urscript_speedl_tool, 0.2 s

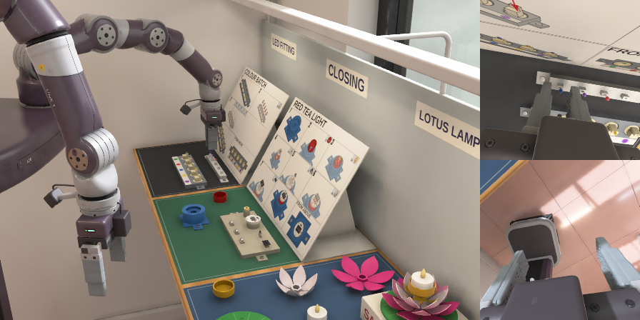R -238 540 800, 1 100 -1, -12 -1 -99, 94. L -104 643 1677, -1 100 -1, 29 0 -96, 24. Base. Camera 700, -1 39 92, 100 2 0

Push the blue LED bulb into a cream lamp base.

speedl(in_tool([-0.002, 0.000, -0.001, 0.00, 0.00, 0.00]), a=5) # right
rq_move(0) # right
speedl(in_tool([0.016, 0.002, 0.008, 0.00, 0.00, 0.00]), a=5) # left
rq_move(190) # left
set_base([0.000, 0.000, 0.00])
